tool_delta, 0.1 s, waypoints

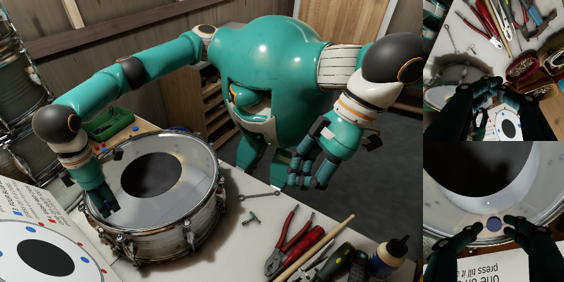R -291 459 344, 1 100 0, 65 -1 -76, 35, tips 0 -27 146, 12 25 147, -12 25 147. L 137 349 288, -40 91 -7, 2 -6 -100, 0, tips 0 -1 139, 12 7 141, -12 0 145. Base. Camera 1378, -5 64 77, 100 7 0

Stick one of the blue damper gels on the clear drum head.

R501500495500501500499t500500500i500500500m500500500 L500500500t500507503i500487507m500493503 B500500500
